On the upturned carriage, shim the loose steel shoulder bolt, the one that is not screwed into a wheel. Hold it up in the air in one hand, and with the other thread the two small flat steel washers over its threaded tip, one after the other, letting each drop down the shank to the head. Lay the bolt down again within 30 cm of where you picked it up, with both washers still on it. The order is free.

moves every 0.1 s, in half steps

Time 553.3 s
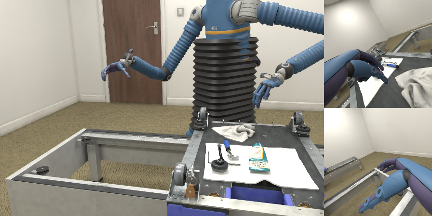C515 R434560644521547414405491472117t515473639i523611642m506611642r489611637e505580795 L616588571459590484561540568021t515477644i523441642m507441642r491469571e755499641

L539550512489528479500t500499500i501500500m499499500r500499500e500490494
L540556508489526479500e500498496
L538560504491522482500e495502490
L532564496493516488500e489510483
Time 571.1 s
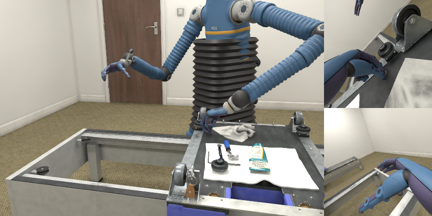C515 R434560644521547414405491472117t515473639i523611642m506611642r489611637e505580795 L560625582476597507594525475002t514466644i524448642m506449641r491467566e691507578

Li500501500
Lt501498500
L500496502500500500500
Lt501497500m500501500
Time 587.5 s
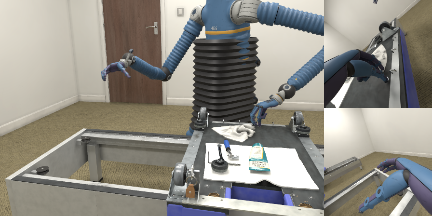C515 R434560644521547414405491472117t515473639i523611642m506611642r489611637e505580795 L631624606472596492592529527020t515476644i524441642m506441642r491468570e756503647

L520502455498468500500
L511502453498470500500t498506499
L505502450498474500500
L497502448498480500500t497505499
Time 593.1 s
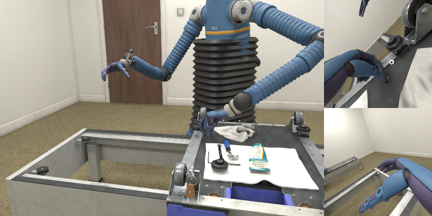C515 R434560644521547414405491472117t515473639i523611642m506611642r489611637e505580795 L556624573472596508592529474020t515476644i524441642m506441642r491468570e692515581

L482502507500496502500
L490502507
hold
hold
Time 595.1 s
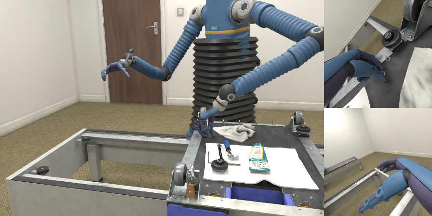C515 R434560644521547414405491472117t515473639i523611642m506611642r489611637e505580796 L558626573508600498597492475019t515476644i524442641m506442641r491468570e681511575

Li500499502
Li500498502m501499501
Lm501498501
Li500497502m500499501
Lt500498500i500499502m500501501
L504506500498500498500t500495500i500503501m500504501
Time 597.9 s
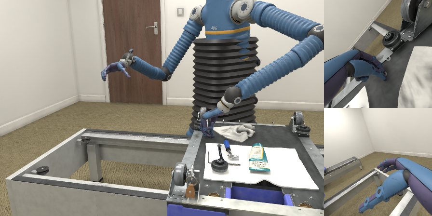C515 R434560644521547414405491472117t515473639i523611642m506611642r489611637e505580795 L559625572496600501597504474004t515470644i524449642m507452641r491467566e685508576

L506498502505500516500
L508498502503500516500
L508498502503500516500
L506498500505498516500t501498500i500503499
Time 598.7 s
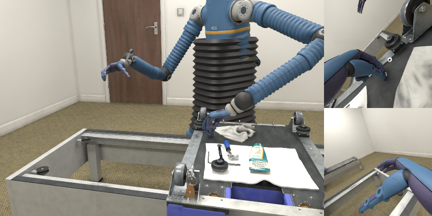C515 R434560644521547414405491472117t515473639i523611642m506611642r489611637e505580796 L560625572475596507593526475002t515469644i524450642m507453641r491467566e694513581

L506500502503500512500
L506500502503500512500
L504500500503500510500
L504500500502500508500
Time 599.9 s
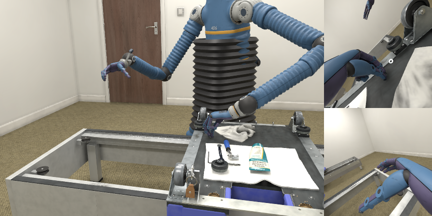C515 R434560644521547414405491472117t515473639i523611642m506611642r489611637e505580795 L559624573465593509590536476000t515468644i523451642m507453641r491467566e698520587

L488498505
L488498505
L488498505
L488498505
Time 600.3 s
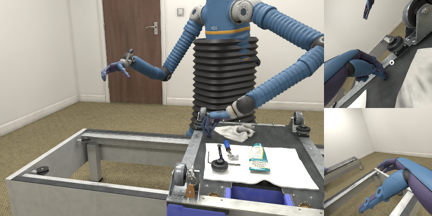C515 R434560644521547414405491472117t515473639i523611642m506611642r489611637e505580795 L556624573465593509590536476000t515468644i523452642m507454641r491467566e696521586

L488498505
L488498505
L488498505
L488498505
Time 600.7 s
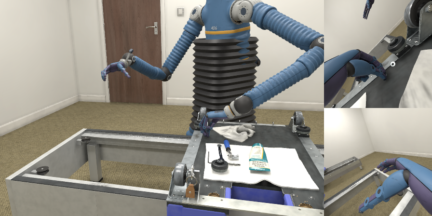C515 R434560644521547414405491472117t515473639i523611642m506611642r489611637e505580795 L554624574465593509590536476000t515468644i523452642m507454641r491467566e695522586

L488498505
L490498507
L492498504
L494498504
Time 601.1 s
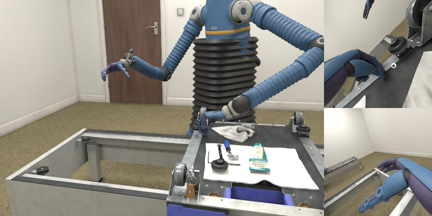C515 R434560644521547414405491472117t515473639i523611642m506611642r489611637e505580795 L552624574465593509590536476000t514468644i523452642m507454641r491467566e693523585

hold
hold
hold
L500494502t501500500i500500499m500499500
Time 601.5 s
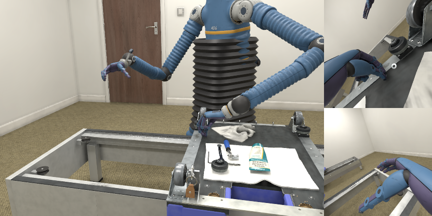C515 R434560644521547414405491472117t515473639i523611642m506611642r489611637e505580795 L552624574465593509590536476000t514468644i523452642m507454641r491467566e693523585

Lt500503501i500496500m500494501r500501502
L500494502t500507501i501491500m500489501r500501504
Lt500508500i500490500m500489500r500501504
Lt500508500m500493500
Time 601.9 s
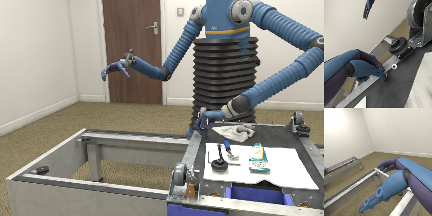C515 R434560644521547414405491472117t515473639i523611642m506611642r489611637e505580795 L552624575465593509590536476013t515471645i524444642m507444642r491468569e693522585

Lt500507499i500497500r500500501
L500496500t500506500
L502488500t500506500
L506478500
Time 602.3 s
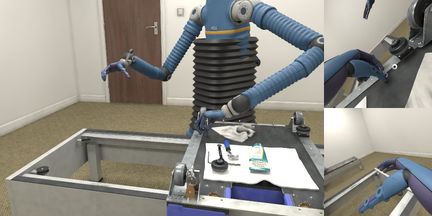C515 R434560644521547414405491472117t515473639i523611642m506611642r489611637e505580795 L552623574465593509590536476021t515477644i524441642m507441642r491468570e693522585

L508462498t500501500
L510448493t500498500
L505436490t500497500
L503434486
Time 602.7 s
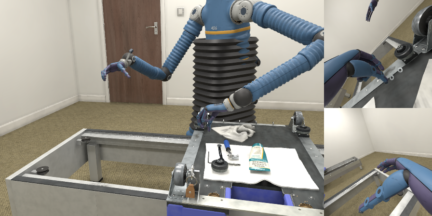C515 R434560644521547414405491472117t515473639i523611642m506611642r489611637e505580796 L553614573465593509590536476021t515478644i524441642m507441642r491468570e696513582

L499440486
L499452490
L500470496
hold
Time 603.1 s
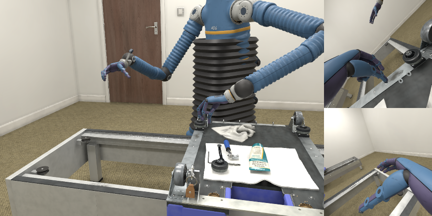C515 R434560644521547414405491472117t515473639i523611642m506611642r489611637e505580796 L553604571465593509590536476020t515476644i524441642m507441642r491468570e696504580

hold
L500496500
hold
Lt500505501i500492502m499504497
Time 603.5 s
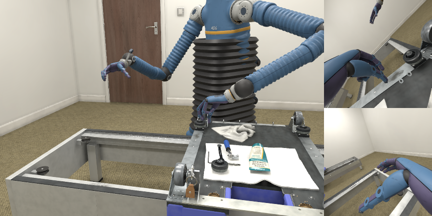C515 R434560644521547414405491472117t515473639i523611642m506611642r489611637e505580796 L553604570465593509590536476020t515476644i524441642m507441642r491468570e696505580

Lt500520501i498476504m498517482
Lt501533499i495460502m499522463
Lt500543494i495458499m501519451
Lt501529495i494471496m502508459
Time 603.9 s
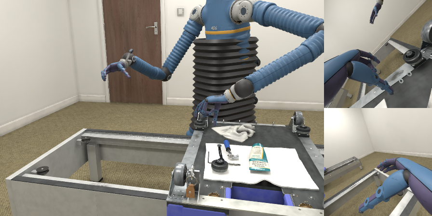C515 R434560644521547414405491472117t515473639i523611642m506611642r489611637e505580796 L553604570465593509590536476068t515514643i519396645m506466596r491468570e696505580

Lt500520494i496487497m501503481
Li497496498m500501492
Lm500500496
Li499500500m500499496
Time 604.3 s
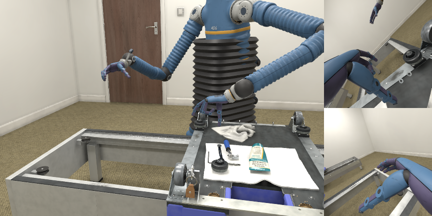C515 R434560644521547414405491472117t515473639i523611642m506611642r489611637e505580796 L553604570465593509590536476084t515527638i515389642m506467581r491468570e696505580

hold
hold
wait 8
L504490492498504498500t500488504i500502500
L505484484498512498500t500479503i500506500
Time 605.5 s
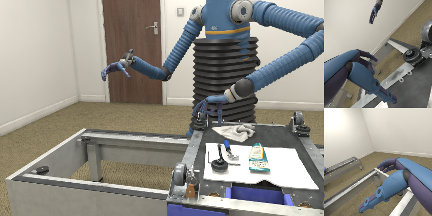C515 R434560644521547414405491472117t515473639i523611642m506611642r489611637e505580796 L553603569466594509590535474078t515521640i515390642m506466580r491468570e696504579

L505478474498518498500t500482502i500509500
L506476468498522496500t500489500i500510500
L508472460496526494500t499494501i500510500
L508468456496530494500t499493501i500510500
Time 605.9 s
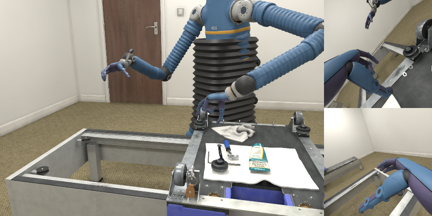C515 R434560644521547414405491472117t515473639i523611642m506611642r489611637e505580796 L555599561471595513585532457055t515505642i515403642m506466580r491468570e693504578

L508468456496530494500i500511500
L510468457498530494500t500497500i500511500
L510468457498530494500i500511500
L508468456496530494500t501495498i500511500
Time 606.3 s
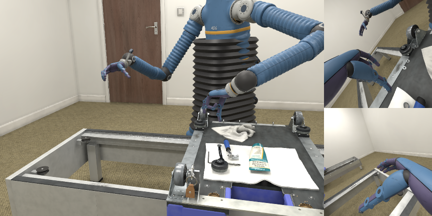C515 R434560644521547414405491472117t515473639i523611642m506611642r489611637e505580796 L557593552478596516574528438045t515501642i515417642m506466580r491468570e688507576

L508468456496530494500t500495501i500511500
L508468458496532494500t500492501i500511500
L506470458496532494500t500490501i500511500
L506472456496530494500t500489501i500511500
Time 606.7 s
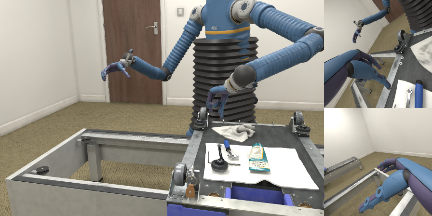C515 R434560644521547414405491472117t515473639i523611642m506611642r489611637e505580796 L559587542485597518558524422030t516493644i515431642m506465580r491468570e679511574

L503476454494530494500t499488501i500511500
L501480454492530496500t499488501i500505500
L499486454492530496500t499488500i500505500
L497488452492530496500t499500500i500502499
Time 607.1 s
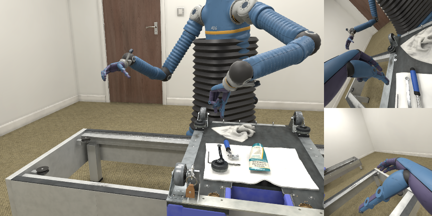C515 R434560644521547414405491472117t515473639i523611642m506611642r489611637e505580796 L560584531491598516539518410015t516481645i515439642m506464580r491468570e667515572

L497492452492530496500t499499500i500506498m500501498r500500498
L495494450490530497500t499499500i500502500m500501500r500500501
L495494450490530499500t499496500r500500501
L495494450490530499500t499496500
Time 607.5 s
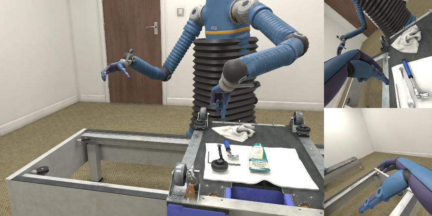C515 R434560644521547414405491472117t515473639i523611642m506611642r489611637e505580796 L559583519495599512518513402014t516482645i515441642m506464580r491469571e653516570

L495496452490530497500t499496500
L495494452490530497500t499496500
L495494452490530499500t499496500
L495496452490530499500t499496500e428476494
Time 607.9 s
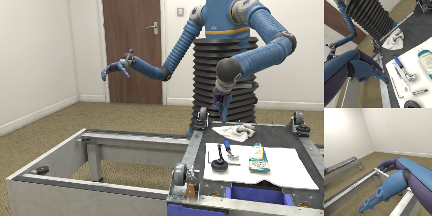C515 R434560644521547414405491472117t515473639i523611642m506611642r489611637e505580796 L558583508498600507496507400012t516480645i515441642m506464580r491468571e638515569

L496496456490528499500t499496500
L498492460490524499500t498498500i500503499r500500499
L496494470492518498500t498497500i500505499m500501497r500500497
L499496476494516498500t499498500i499500500m500501501r501500500
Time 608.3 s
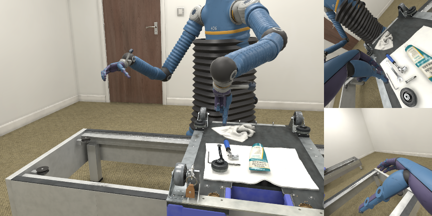C515 R434560644521547414405491472117t515473639i523611642m506611642r489611637e505580796 L558583500499600502480502402009t516478645i515444642m506464579r491468569e627510568

L499496484494512498500t499499500i500501500m500502501r500500501
L500494492496508498500t499497500i500502499m501501498r500500499
L502496498t499498499i500499500m500501501r500500501
Lt499499500i500501500m500501500r500500499
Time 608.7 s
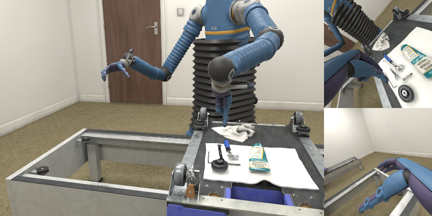C515 R434560644521547414405491472117t515473639i523611642m506611642r489611637e505580796 L558583497500600500475500403009t516477645i515443642m506464579r492469570e623509568

Lt499497500i500502500m500501498r500500498
Lt499498500i500499500m500501501r500500501
Lt499498499m500501502
Lm500501502r500500502
Lt499499499
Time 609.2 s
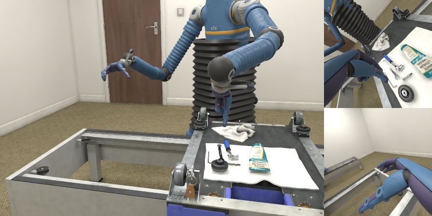C515 R434560644521547414405491472117t515473639i523611642m506611642r489611637e505580796 L558583497500600500475500403007t516475644i515442642m506465580r492469571e623509568

L502494504m500501501
hold
hold
hold
R500502502 L502500504
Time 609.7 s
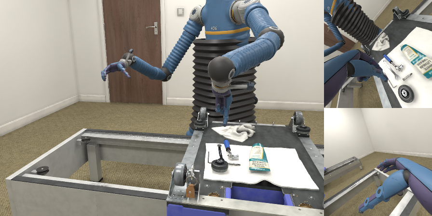C515 R434560644521547414405491472117t515473639i523611642m506611642r489611637e505580796 L558583497500600500475500403006t517474644i515442642m506465581r491468571e624509568

R502516502e513524485 L502514504e490518501
R502532504e521548477 L502530504e492534496
R502550502500500498500e523564475 L502546504e494548496
R500550502e519562477 L502550502500500500500e492550496
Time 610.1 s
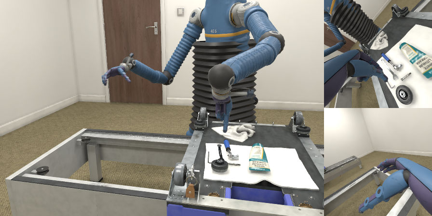C515 R434568644521547415404492472117t515473639i523611642m506611642r489612637e509589793 L558591498500600500475500403006t517474644i515442642m506465581r491468571e625515567

R502548502500500500500e515558481 L502546504e492550496
R502540502e509554481 L500538504e494548496
R500534502e505552482 L500532504t499502499e494546494
R500536502e505554484 L502534504500500500500e494546494
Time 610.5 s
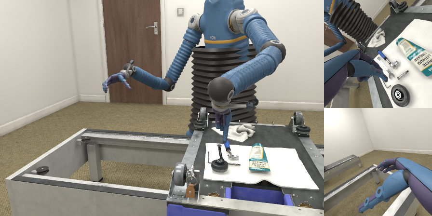C515 R434578644521548415405492471117t515473639i523611642m506611642r489612637e512601790 L559601498501600500475500403006t517474644i515442642m506465581r491468571e626525565

R500534502e505554484 L502532502e496548494
R500532502e505554482 L500532502e496548494
R500532502e505554482 L500534502e496548494
R500532500e505554480 L500530502m500500501e496548494
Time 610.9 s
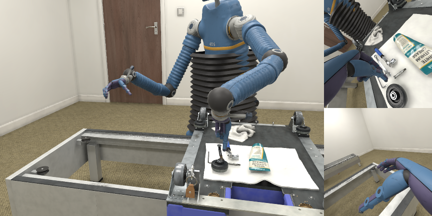C515 R434587644521548415404492471117t515473639i523611642m506611642r489612637e513613787 L559610498501600500475501403005t517474644i515442642m506465581r491468571e629535564

R500524500e503554478 L498522500e500546492
R500508500e501550474 L498510500500500502500e502540492
R498494502498500502500e501526478 L498496500m500501501
R498488502 L500486500498500502500
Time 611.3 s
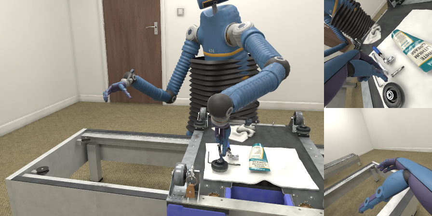C515 R434591644521548415405492472117t515473639i523611642m506611642r489612637e514623783 L558614498500600500475501403006t517474644i515442642m506464581r491468571e631542562

Lt499502498
L502504504
hold
L500500502
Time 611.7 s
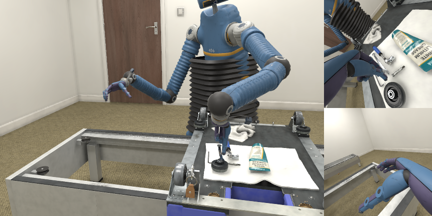C515 R434590644521547414405491472117t515473639i523611642m506611642r489612637e514622783 L558613497500600500475500403002t517470644i515442642m506465582r491468571e631541562

L504502502
L508508502500498500500t498506499e488502501
L510516501e486500497
L510518499500496500500e486504499
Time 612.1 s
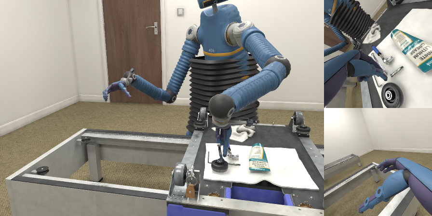C515 R434589644521547414405491472117t515473639i523611642m506611642r489612637e514622783 L559615497500600500475500403003t517471644i515442642m506465582r491468571e631540562

L510524499e484510501
L510526499500498500500
L506524500500498500500
L504522502
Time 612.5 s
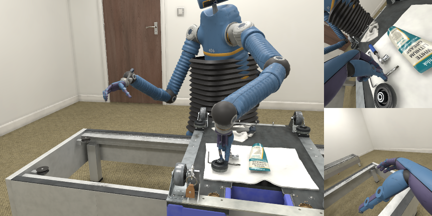C515 R434589644521547414405491472117t515473639i523611642m506611642r489612637e514622783 L561622497500600500477500403004t517472644i515442642m506465582r491468571e631542562

L502518504
L502514502
L502508502
L502506502t498505499m500500499
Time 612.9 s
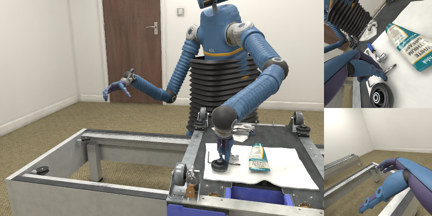C515 R434589644521547414405491472117t515473639i523611642m506611642r489612637e514622783 L561625497500600500478500403003t516472644i515442642m506465582r491468571e630543563

hold
Lt498506499
Lt498507500
hold
